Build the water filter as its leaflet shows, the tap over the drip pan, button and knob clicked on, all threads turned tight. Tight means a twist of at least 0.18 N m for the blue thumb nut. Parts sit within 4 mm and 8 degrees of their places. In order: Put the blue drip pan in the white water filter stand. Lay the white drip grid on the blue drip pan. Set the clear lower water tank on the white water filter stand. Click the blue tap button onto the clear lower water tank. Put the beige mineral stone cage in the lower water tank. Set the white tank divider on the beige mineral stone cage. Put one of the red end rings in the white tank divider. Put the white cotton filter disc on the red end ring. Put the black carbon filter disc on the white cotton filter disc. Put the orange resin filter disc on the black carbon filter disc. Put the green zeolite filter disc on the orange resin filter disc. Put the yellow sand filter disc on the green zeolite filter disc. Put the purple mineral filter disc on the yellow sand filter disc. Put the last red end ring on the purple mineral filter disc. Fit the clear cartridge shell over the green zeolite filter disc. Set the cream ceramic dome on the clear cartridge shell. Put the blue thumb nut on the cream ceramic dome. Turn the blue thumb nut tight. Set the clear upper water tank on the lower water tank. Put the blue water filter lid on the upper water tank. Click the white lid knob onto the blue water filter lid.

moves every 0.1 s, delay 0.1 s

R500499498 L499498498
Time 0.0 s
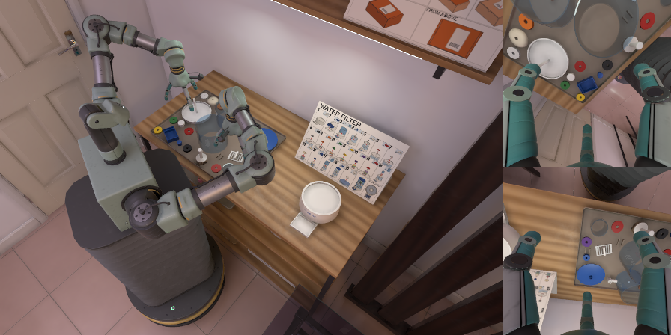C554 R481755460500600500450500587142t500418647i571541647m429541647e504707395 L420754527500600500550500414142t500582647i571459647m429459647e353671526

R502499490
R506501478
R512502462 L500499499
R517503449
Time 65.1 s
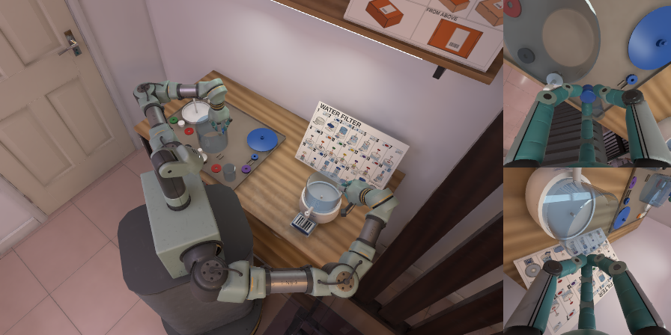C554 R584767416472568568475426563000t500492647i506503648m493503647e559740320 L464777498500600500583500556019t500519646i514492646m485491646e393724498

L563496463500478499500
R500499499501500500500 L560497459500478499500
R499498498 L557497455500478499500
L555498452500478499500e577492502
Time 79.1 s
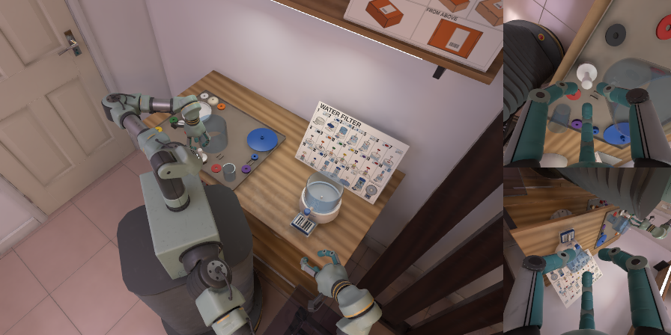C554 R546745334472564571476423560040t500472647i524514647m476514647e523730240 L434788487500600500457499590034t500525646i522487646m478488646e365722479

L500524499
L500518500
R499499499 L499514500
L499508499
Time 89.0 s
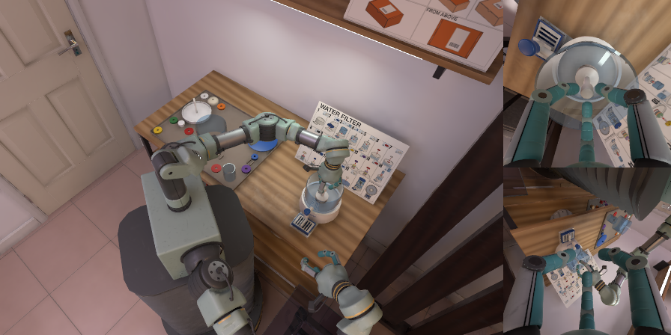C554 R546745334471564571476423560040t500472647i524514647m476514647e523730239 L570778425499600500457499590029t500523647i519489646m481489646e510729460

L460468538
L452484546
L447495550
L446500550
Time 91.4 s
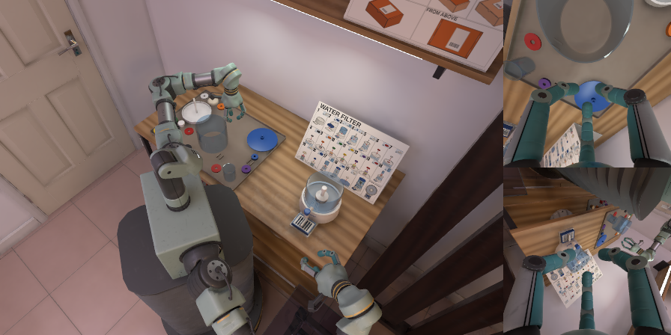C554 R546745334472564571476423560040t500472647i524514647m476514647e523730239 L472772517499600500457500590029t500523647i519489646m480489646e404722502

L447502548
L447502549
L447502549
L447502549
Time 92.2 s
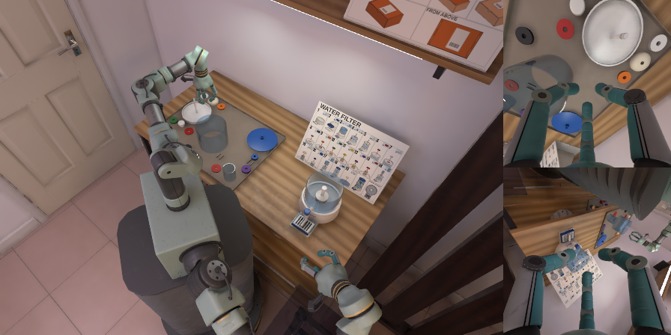C554 R546745334472564571476424560040t500472647i524514647m476514647e523730239 L437774550500600500457500590029t500523647i519489646m480489646e391719497

L455511541
L466518531
L479525519
L490524508
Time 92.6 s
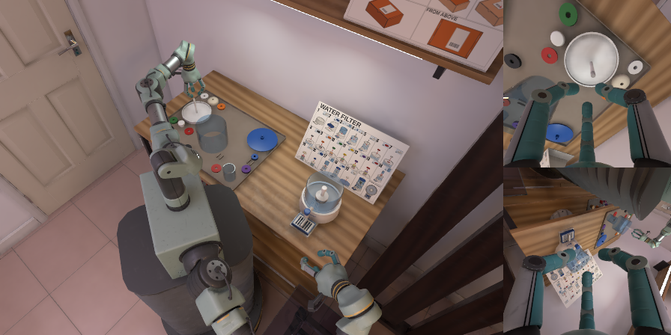C554 R546745335472564571476424560040t500472647i524514647m476514647e523730239 L422778564500600500457501590029t500523647i519489646m480489646e395720499

L496515502
hold
hold
hold
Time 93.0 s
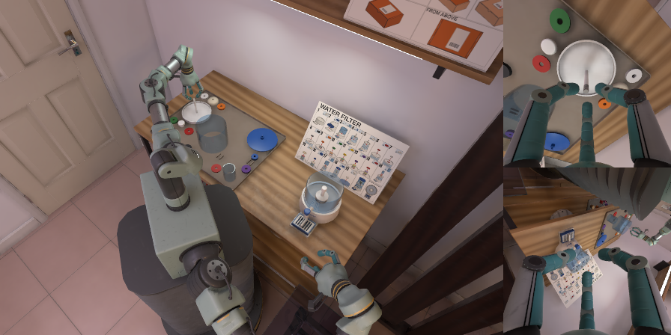C554 R546745335472564571476424560040t500472647i524514647m476514647e523730239 L419784567500600500457500590029t500523647i519489646m480489646e397721500

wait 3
L501498498
hold
hold
L500498498
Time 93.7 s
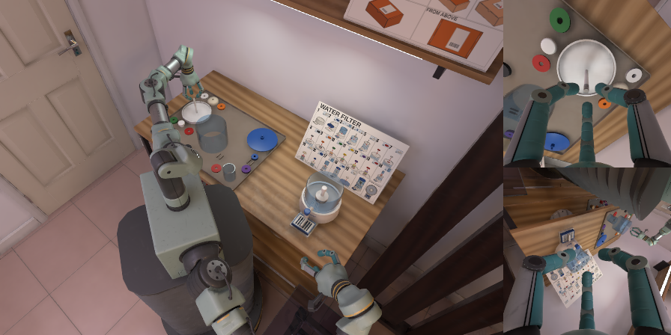C554 R546745335472564571476424560040t500472647i524514647m476514647e523730239 L420784566500600500457500590029t500523647i519489646m480489646e396721500

hold
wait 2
L500509498t500498500i499501500m502501500
L500520498t500495498i495503498m505503498
L500526498t500496500i498501500m502501500
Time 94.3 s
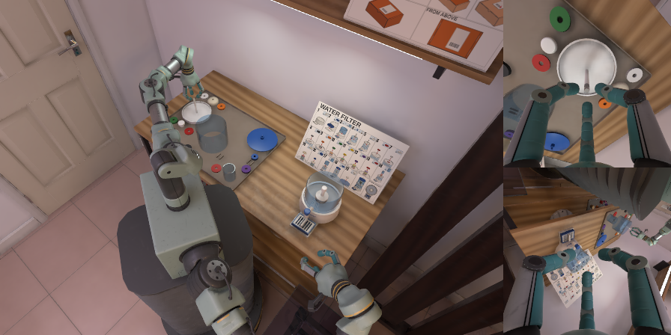C554 R546745334472564571476424560040t500472647i524514647m476514647e523730239 L420786566500600500457500590028t500522647i519489646m481489646e396721500

L500523499t500496498i496502498m504502498
L500517499t500492496i490506495m510506495
L500513499t500499500i499501500m501500500
Lt500495499i494504498m506503498
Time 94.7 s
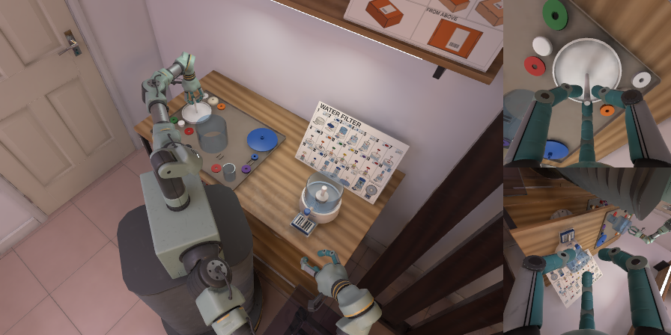C554 R546745335472564571476424560040t500472647i524514647m476514647e523730239 L420794566500600500457500590012t500514644i512493643m488493643e397722500

L499503499t500505503i505497504m495497504
Lt500499500i497501500m503502500
Lt500504502i504497503m496498503
hold
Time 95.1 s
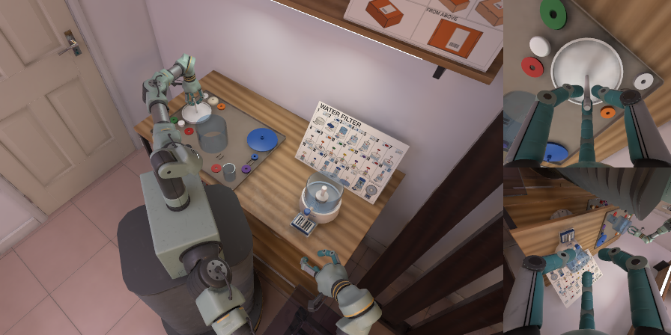C554 R546745335472564571476424560040t500472647i524514647m476514647e523730239 L420795566500600500457500590014t500516645i512493645m487493645e398723500

Lt500503501
Lt500496500i497502500m503502500
Lm504502500
Lt500495500i495503500m505502500
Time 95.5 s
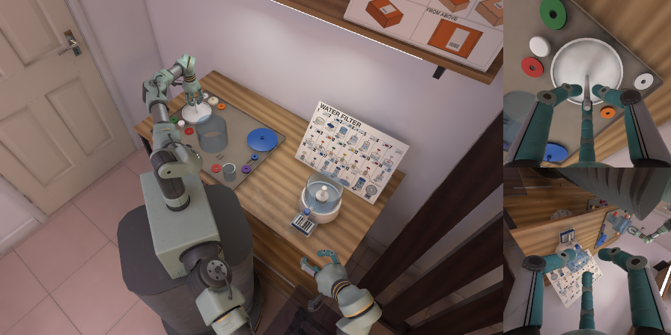C554 R546745335472564571476424560040t500472647i524514647m476514647e523730239 L420795566500600500457500590016t500516646i514492647m486492647e398723500

Lt500496500i496502500m504502500
Lt500496500i496502500m504503500
Lt500495500i499500500m504503500
Lt500498499i496503498m504502498
Lt500492495i488507492m511506492
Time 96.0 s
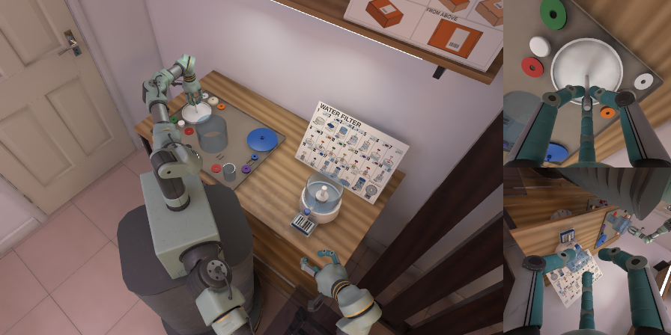C554 R546745334472564571476424560040t500472647i524514647m476514647e523730239 L420795566500600500457500590007t500511647i510494647m490494648e398723500

Lt500489493i484509490m515508490
Li485509491m514508491
L500489498i486508492
L500475497500501500500
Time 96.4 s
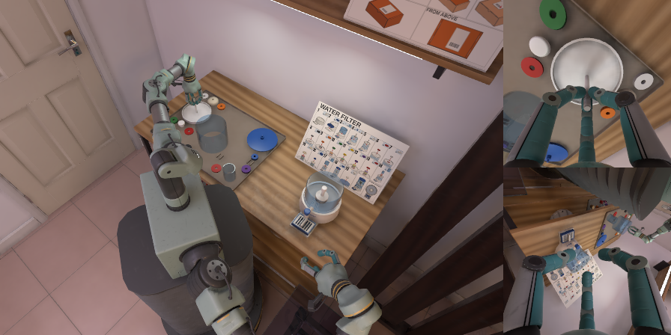C554 R546745335472564571476424560040t500472647i524514647m476514647e523730239 L420796566500600500457500590005t500511646i509495646m492495646e398723500

L504457494500502500500
L509443489500504500500
L516436483500507500500t500489494i485509490m515509490
L522436477500510500500t500487492i483511488m517510488e493494498
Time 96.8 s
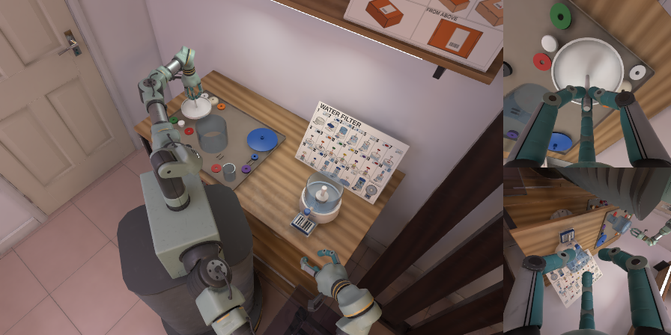C554 R546745335472564571476424560040t500472647i524514647m476514647e523730239 L422782564500600500460500591005t500511646i509495646m492495646e395721499

L528441472500513500500t500485492i481512487m519511487
L533447467500515500500
L538458462499517500500
L543473456499519500500
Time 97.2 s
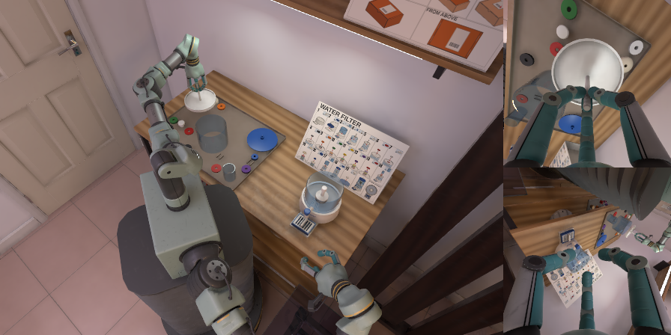C554 R546745335472564571476424560040t500472647i524514647m476514647e523730239 L431763555500600501473499596004t500510646i509495646m492495646e393718498

L548485452499521500500
L550491450500522500500
L550493450500523500500
L550493450499523499500
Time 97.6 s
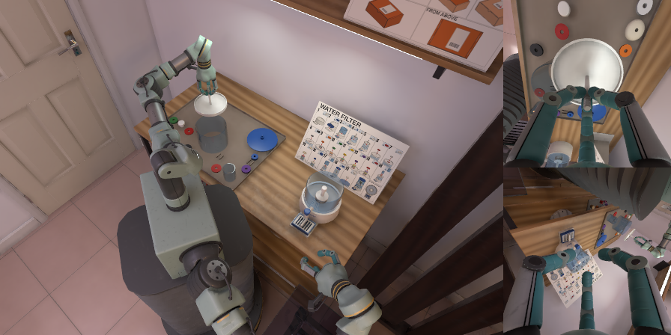C554 R546745335472564571476424560040t500472647i524514647m476514647e523730239 L447758540499600501497499600004t500510646i509495646m492495646e393717498

L551493450499523499500
L551493450499522499500
L551493450500522500500
L550493450500522500500
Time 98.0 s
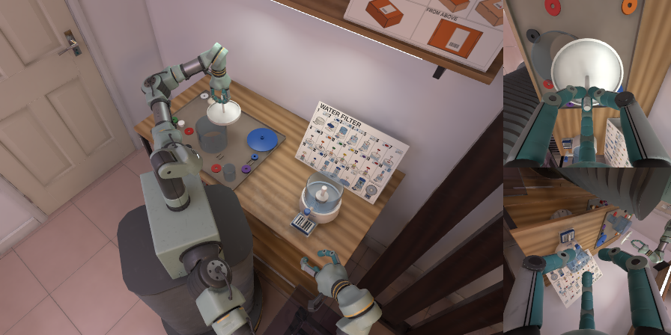C554 R546745334472564571476424560040t500472647i524514647m476514647e523730239 L465756524500600500523500597004t500510646i509495646m492495646e400719501

L550493450500523500500
Re502501501 L550493450499523500500e550505510
Re501501500 L551493450499523500500e552499508
L550493450499522500500e553490504
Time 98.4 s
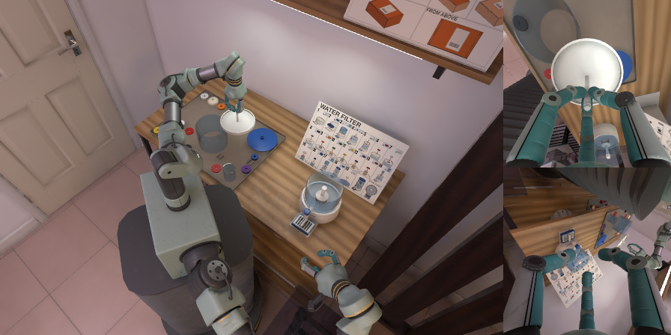C554 R546745334472564571476424560040t500472647i524514647m476514647e523730239 L482755508500600500547500588004t500510646i509495646m492495646e415723505

L550492450500522499500e555488502
L550492450500522499500e558486499
L550493451500523499500
L550493451500523500500
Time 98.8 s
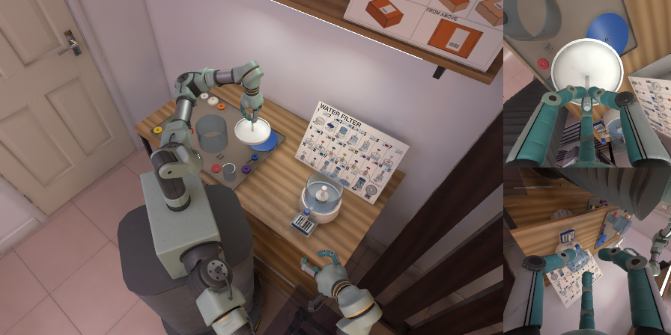C554 R546745334472564571476424560040t500472647i524514647m476514647e523729239 L499753492500600500568500573004t500510646i509495646m492495646e432719506

L550493451500523500500e562488489
L550493450500522500500e562486485
L550493451499522499500e561486481
L550493451499522499500e562490477
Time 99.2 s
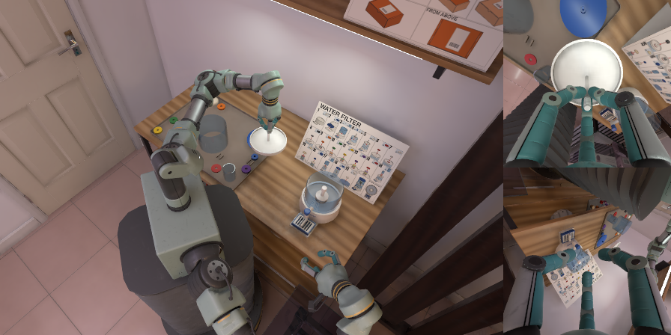C554 R546745334472564571476424560040t500472647i524514647m476514647e523730239 L516751476499600501585500553004t500510646i509495646m492495646e453715503

L550493451499523499500e562493473
L550493451500523499500
L550493451500523500500
L550493451500522500500
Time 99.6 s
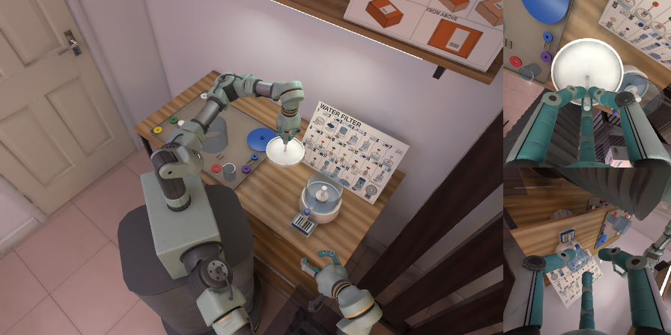C554 R546745334472564571476424560040t500472647i524514647m476514647e522729239 L534749460500600500596500529004t500510646i509495646m492495646e473712495

L549493451500522499500
L549493451500522499500
L543498457500520499500
L532506468500515499500
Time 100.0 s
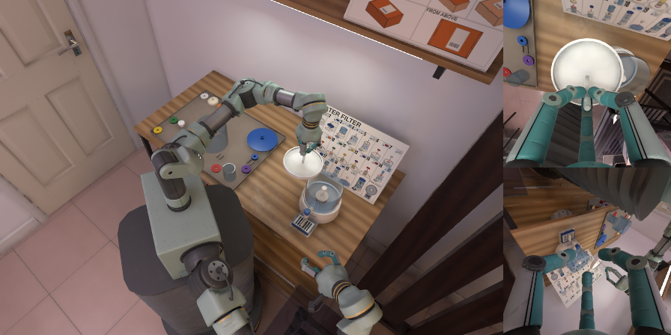C554 R546745334472564571476423560040t500472647i524514647m476514647e522729239 L551748444499600500600501504004t500510646i509495646m492495646e491707482

L519510481500509499500
L508508492
hold
hold
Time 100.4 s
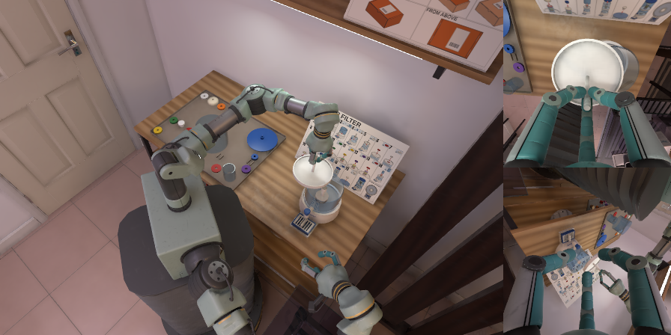C554 R546745334471564571476423560040t500472647i524514647m476514647e522729239 L558751437500600500600500493004t500510646i509495646m492495646e500707474

hold
Lt500485491i482512487m518511488
hold
hold
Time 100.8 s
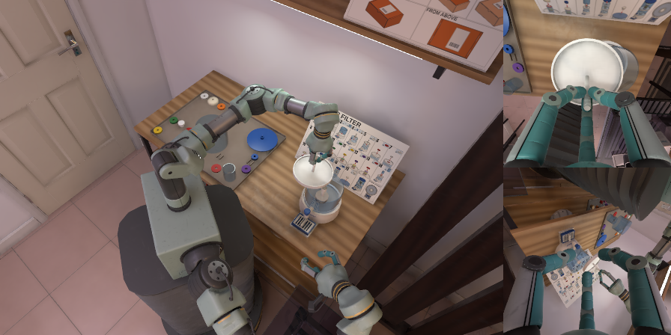C554 R546745334472564571476423560040t500472647i524514647m476514647e522729239 L558751437500600500600500493004t500510646i509495646m492495646e500708473

L497498502
hold
L497499502
hold
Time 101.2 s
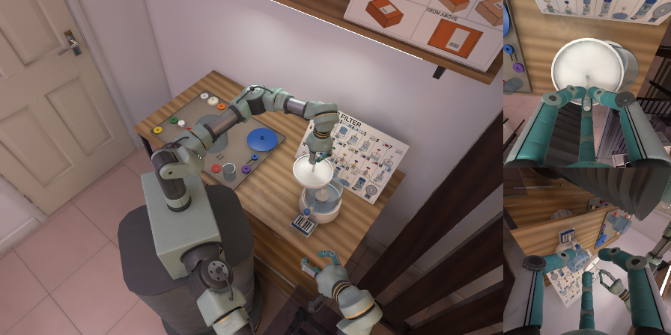C554 R546745334472564571476423560040t500472647i524514647m476514647e522729239 L558751437500600500600500493004t500510646i509495646m492495646e500708474

L498499501
hold
hold
L509499490
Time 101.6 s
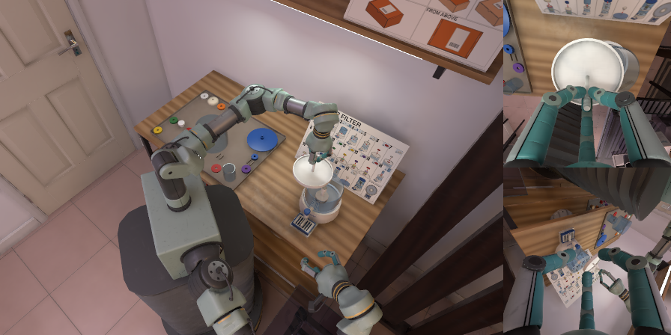C554 R546745334472564571476423560040t500472647i524514647m476514647e522729239 L558751437500600500600500493004t500510646i509495646m492495646e499708474

L520500479
L531501468
L534502466
L525505474
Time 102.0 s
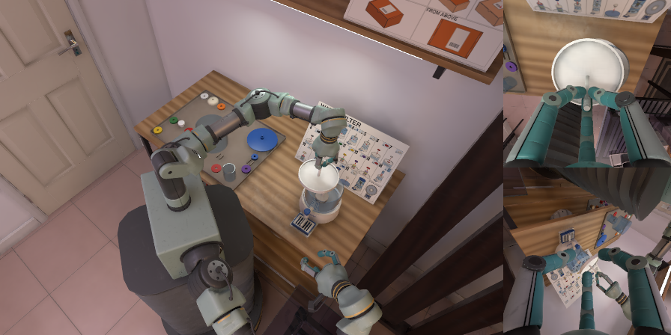C554 R546745334472564571476423560040t500472647i524514647m476514647e522729239 L565751431500600500600500493004t500510646i509495646m492495646e504707468

L514508486
L503510496e506512493
L499508501
L498507501
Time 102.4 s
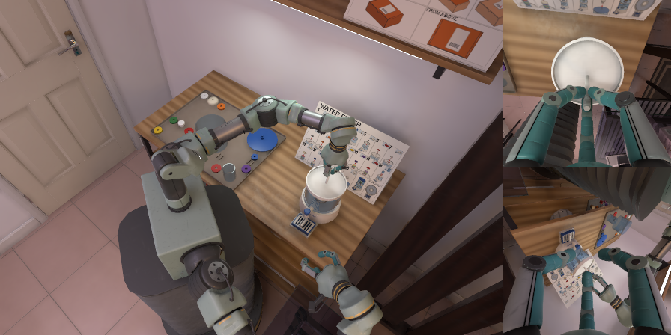C554 R546745334471564571476423560040t500472647i524514647m476514647e522729239 L570755425500600500600500493004t500510646i509495646m492495646e510708459

L499506500
L499507499
L498507500
hold
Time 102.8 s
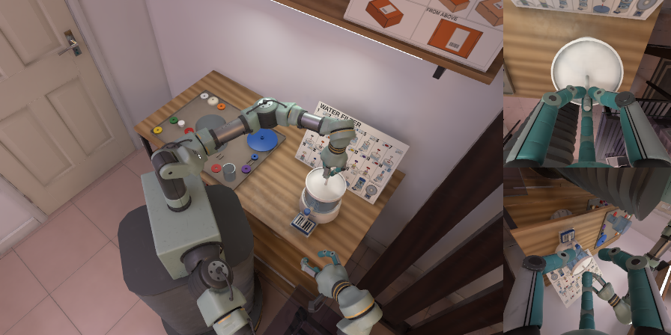C554 R546745334472564571476423560040t500472647i524514647m476514647e522729239 L570757425500600500600500493004t500510646i509495646m492495646e510711460

hold
L498499501
hold
hold
Lt500492496i490506494m509506494
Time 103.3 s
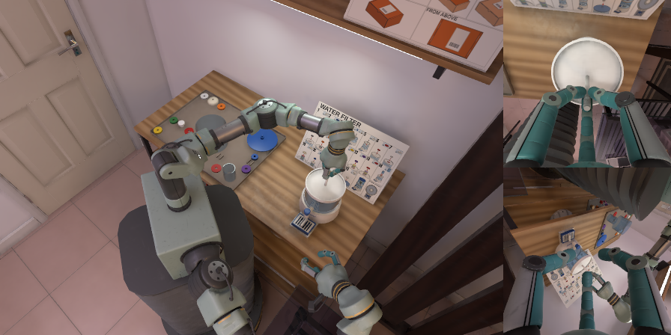C554 R546745334472564571476423560040t500472647i524514647m476514647e522729239 L570759425500600500600500493004t500510646i509495646m492495646e510712460

Lt500499500i499500500m501500500
Lt500501500i501499500m499499500
Lt500503500i502499500m498499500
Lt500504499i503499499m497498499
Lt500508500i507496500m492496500
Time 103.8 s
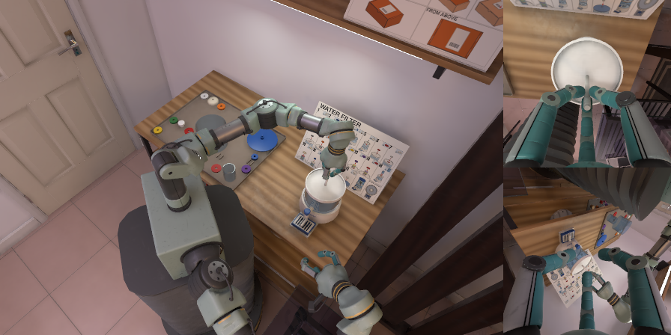C554 R546745334472564571476423560040t500472647i524514647m476514647e522729239 L570758425500600500600500493009t500513646i511494647m490494647e510712460

Lt500514500i513493500m487493500
hold
hold
hold
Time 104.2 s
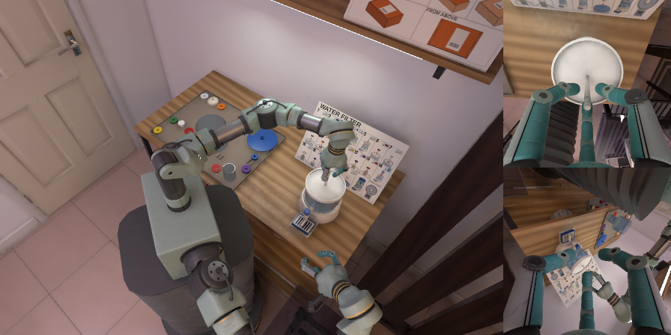C554 R546745334472564571476423560040t500472647i524514647m476514647e522729239 L570758425500600500600500493032t500525646i521488646m480488646e510712460

hold
Lm499499500
L498492500
L498478500
L494463504
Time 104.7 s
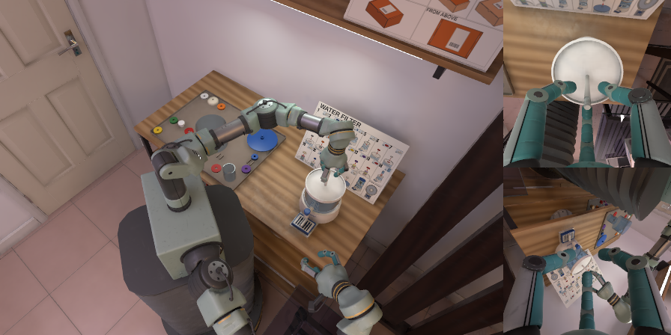C554 R546745334472564571476423560040t500472647i524514647m476514647e522729239 L570758425500600500600500493039t500528646i524486646m476486646e510712460

L487453511
L474460521
L461478532
L451498540500499500500
